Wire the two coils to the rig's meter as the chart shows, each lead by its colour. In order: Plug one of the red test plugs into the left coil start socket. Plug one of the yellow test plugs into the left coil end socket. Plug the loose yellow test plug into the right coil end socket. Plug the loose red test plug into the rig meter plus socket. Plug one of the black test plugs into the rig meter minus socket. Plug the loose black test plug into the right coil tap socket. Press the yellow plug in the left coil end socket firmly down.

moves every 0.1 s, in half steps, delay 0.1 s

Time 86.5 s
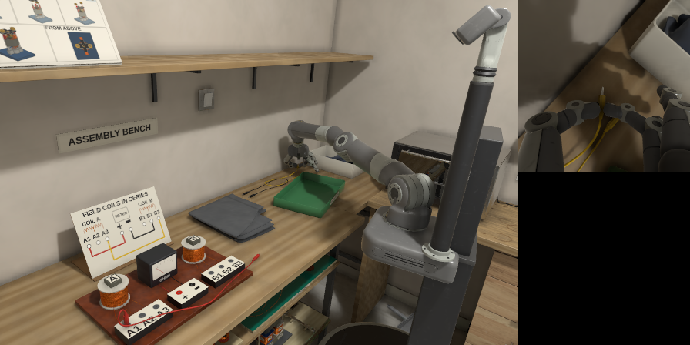C521 R566682743514588545599488493004t500482657i530596676m500510660r470598675e600615623

Ri500498501r500497501
hold
hold
R498496498
R497490492502500500500
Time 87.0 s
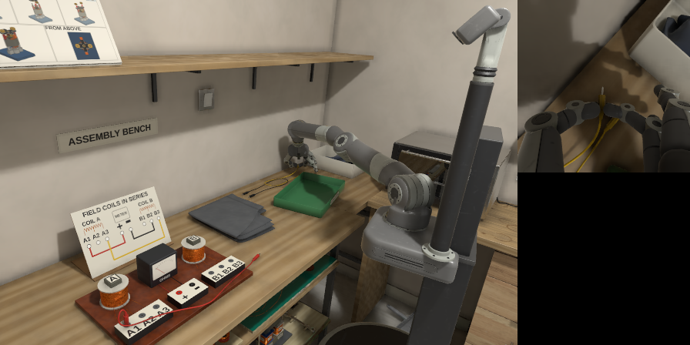C521 R566681743514588545599488494004t500482657i530594677m500510660r470595676e600615623

R495480485506498499500
R496470478510498498500
R493466471512498500500t500507496i500501499r500499500e539410490
R488464463516498499500m500490495e531408479
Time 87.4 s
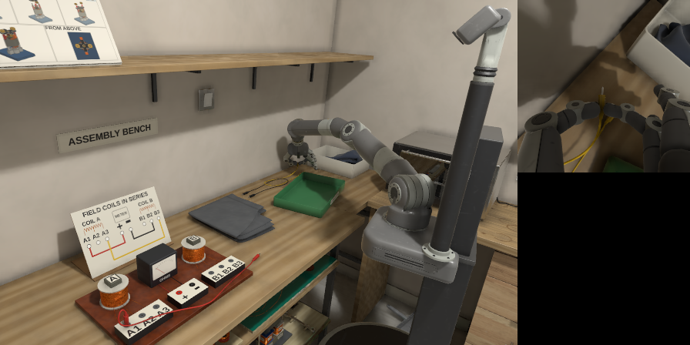C521 R565676738514585551599487494004t500482657i530594677m500510660r470595676e608597622

R485460458518496499500
R482460452520494497500m500490494
R481458446522490498500m500490495
R478458441524484500500
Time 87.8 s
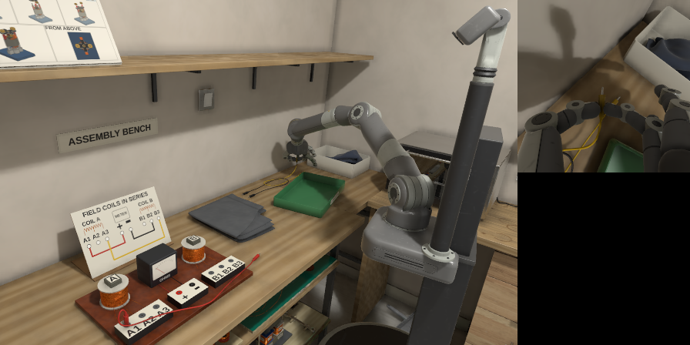C521 R561666729512575565599487497004t500482657i530594676m500510661r470594676e611576613

R478456437524478500500
R473460434522472498500
R471464434518466499500t500507495m500489493
R470466430512458500500t500509494m500487492
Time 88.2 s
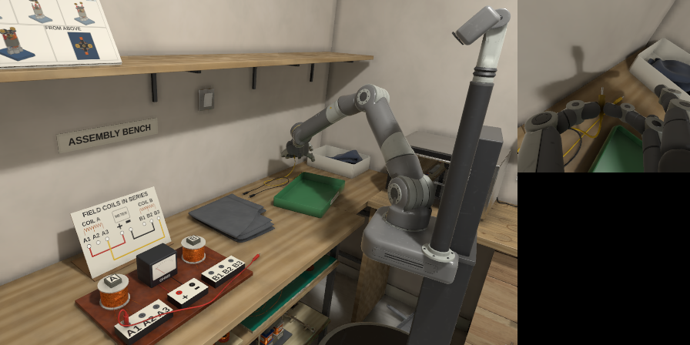C521 R555657714496562578598486515004t500482657i530595676m500510661r470594676e611558599

R470466426506452501500t500511493m500483490e549446455
R465466421500446498500t500512492m500481488e563452461
R462466417495440497500t500514491m500479486e560458460
R459466413493438493500m500478485
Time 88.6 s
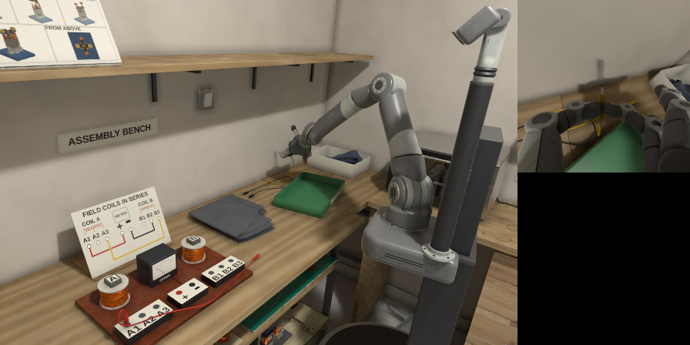C521 R546649696466561572584485553004t500482657i530595676m500510661r470594676e623546589

R459466411490438489500t500516490m500476485
R457468412490438487500
R457470412489440484500
R461472411491440481500e481480459
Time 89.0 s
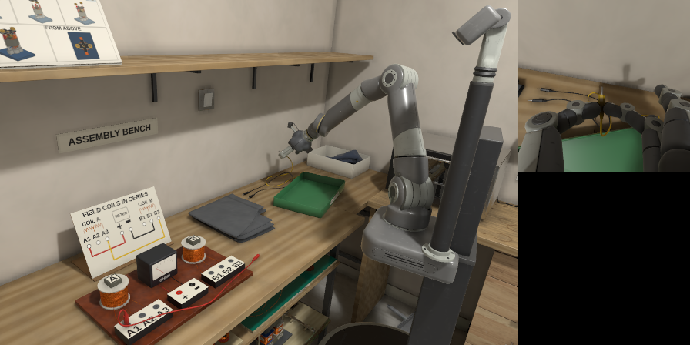C521 R537643676446570546550483585004t500483657i530595676m500510662r470594676e622539577

R461472409493440479500e494488473
R469478410494442479500e493490479
R468480406496440478500
R470484404499438480500
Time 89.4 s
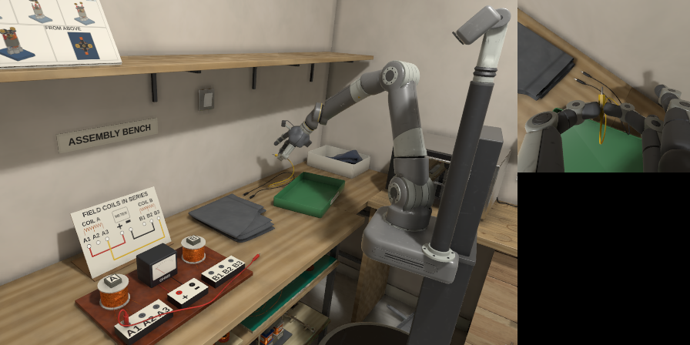C521 R530638653444581518505482598004t500483657i530595676m500510662r470594676e620536571

R476488401501438482500
R480494400504438485500
R483498397506438487500
R489506398506438489500
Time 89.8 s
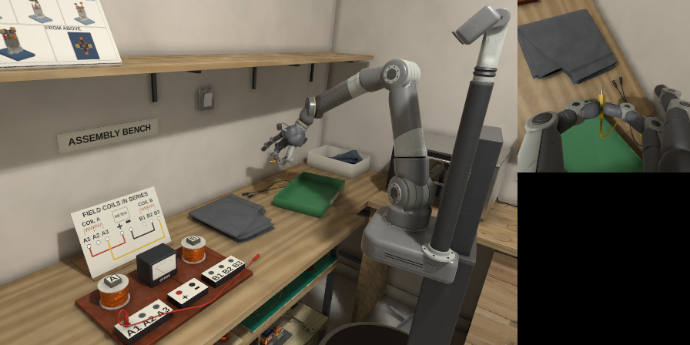C521 R527638630452588496458481589004t500483657i530595676m500510662r470594676e620534567

R495514397505436493500
R502522400505436495500
R508528401506436497500
R513536405504436499500
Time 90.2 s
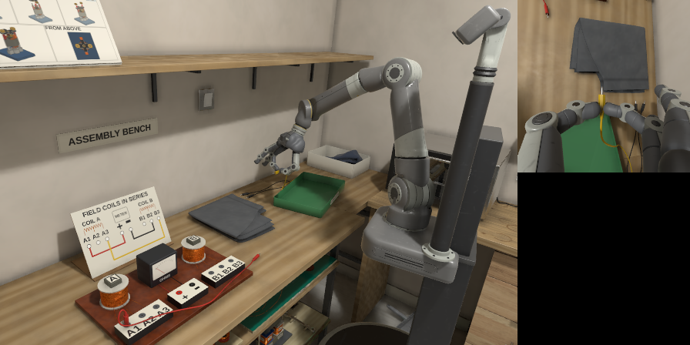C521 R528643607462590480421480559004t500483657i530595676m500510662r470594676e620533563

R517542408502436500500
R520548412502438500500
R524554413502438500500
R529558416502442500500e493510521
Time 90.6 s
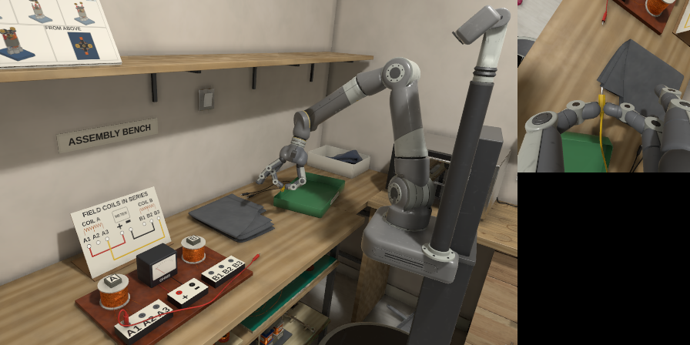C521 R533654586476591467403480514004t500483657i530595676m500510662r470594676e618534565

R530564422502448502500
R531568428502458502500
R529570432502466502500
R527568443500478502500
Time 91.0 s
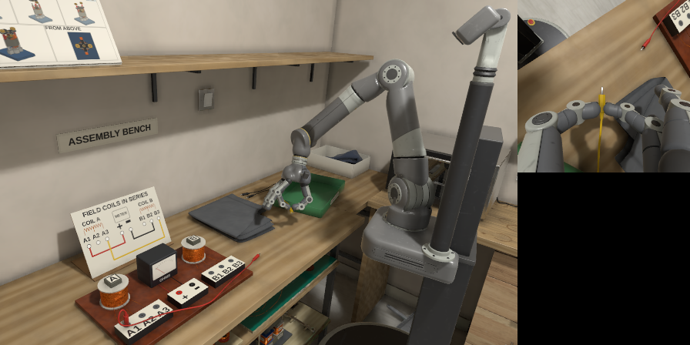C521 R541669570487592462404478481004t500483657i530595676m500510662r470594676e616537570

R523562452500490500500
R519554465500496500500
R514548473
R510538484
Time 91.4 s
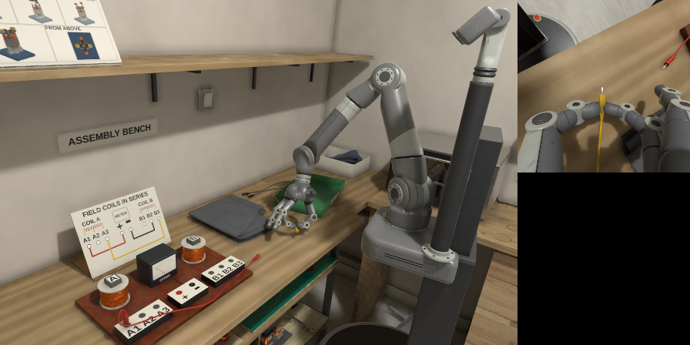C521 R545682561489592461406478476004t500483657i530595676m500510662r470594676e612540576

R507530491
R503524495500500502500m500477485
R502518498t500512492i500498501m500482489r500498501
R502512498t500509494i500496502m500488493r500496502
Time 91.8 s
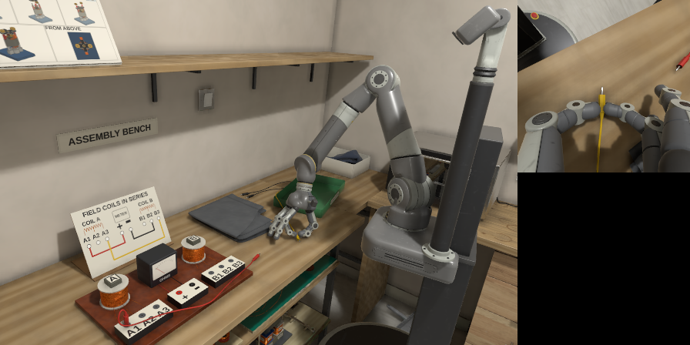C521 R546687560488591461406477476004t500483657i530594676m500510662r470594676e610543580

R502506498i500498501m500489494r500498501
R502504500m500487493r500501500
Rt500510494i500502499m500485491
Rt500511493m500482489
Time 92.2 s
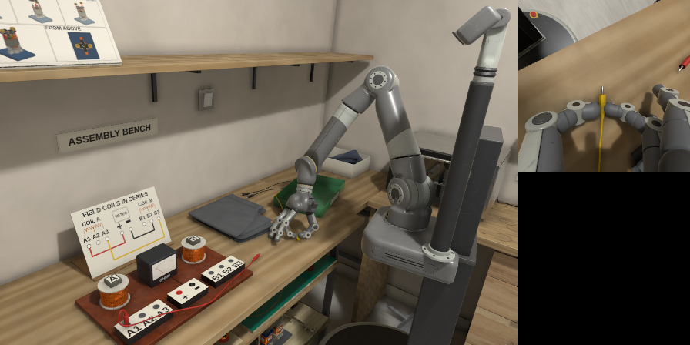C521 R546688560488591461406477476004t500483656i530592677m500510662r470594677e609543580

Rt500513492m500479487
Rt500514491m500477485
Rt500515490i500501500m500475483
Rt500515491
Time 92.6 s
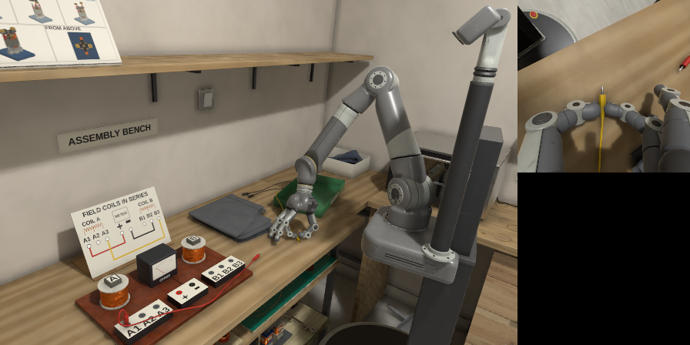C521 R546688560488591462406477476004t500483656i530594676m500510662r470594677e609543580

hold
hold
Rt500512493m500480488
R500500500t500504498m500493497
Rt500499500m500501500
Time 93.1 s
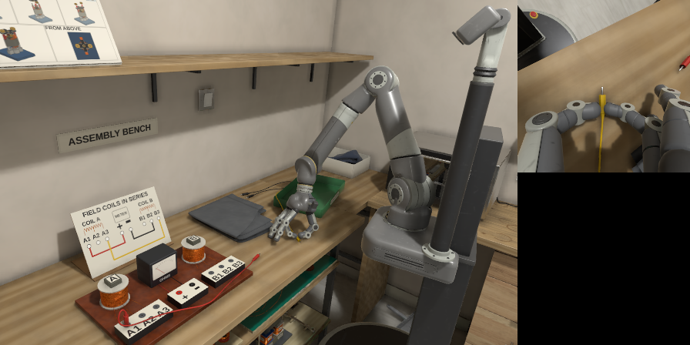C521 R546688560488592462406477476004t500483657i530595676m500510662r470594677e610543580

R500498500t500498500m500502500
R500492500502500500500t500496500m500504500
R500488500506502499500t500495500m500505500
R500482498510508498500t500493500i500515492m500510499r500515492
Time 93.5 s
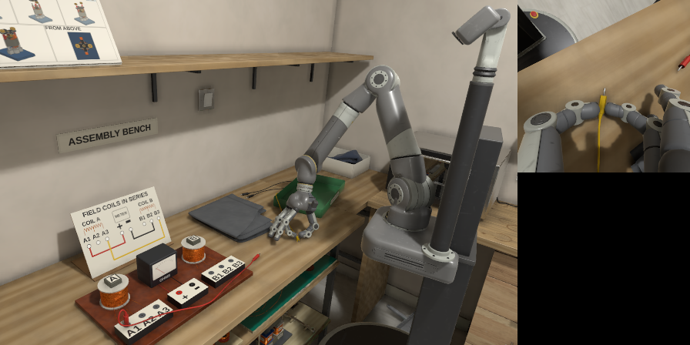C521 R546687560488592463405478476010t500480657i530595676m500514662r470594677e610541577

R500478498514514498500t500496501i500517491m500508499r500517491
R502476498518524499500t500499501i500520487m500505499r500520488
R502476498520534499500i500515489m500501499r500516489
R502478498520544497500i500512490r500513490
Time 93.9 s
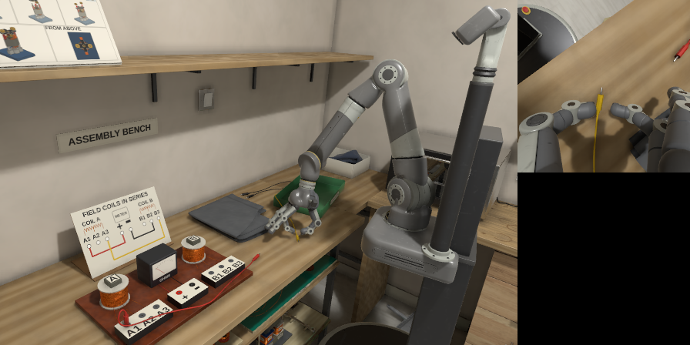C521 R546682560484596478402482491021t500476657i530616664m500521661r470616664e612534561

R500482498518550497500i500508494r500508493
R500486498516548497500i500505496
R502490498512544496500r500502498
R500492498510542496500r500502499
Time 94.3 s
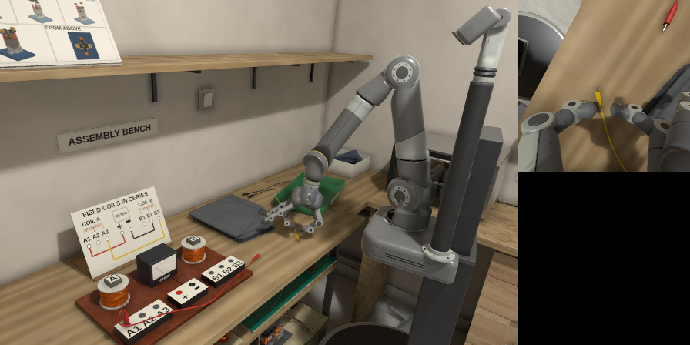C521 R546678559482598496405483525020t500477658i530623658m500521660r470623658e614530547

R500492500510542496500i500503497
R500492500509544494500i500504496
R500492500509544494500
R498490498509548492500
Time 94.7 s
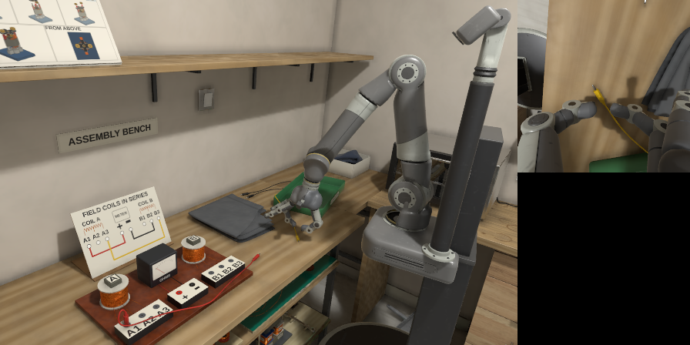C521 R546677560486599508417484554020t500477658i530622659m500521660r470625657e614530541

R498490498507552491500i500504496
R498490500507558491500
R498490502506562489500
R498488500506562489500
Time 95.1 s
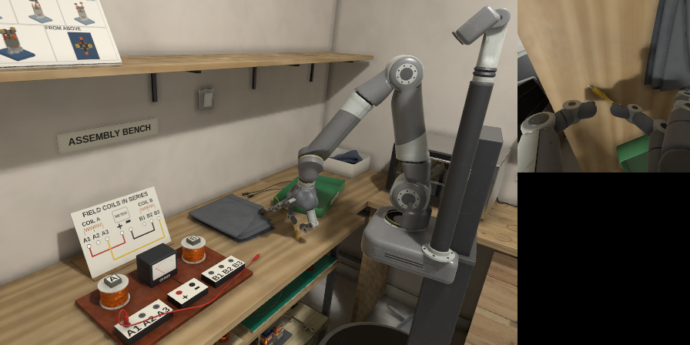C521 R546674560499599516447485584020t500477658i530622659m500521660r470625657e610530540

R498488500504562487500
R498488502502560488500
R497490505502560488500
R499490504500562486500
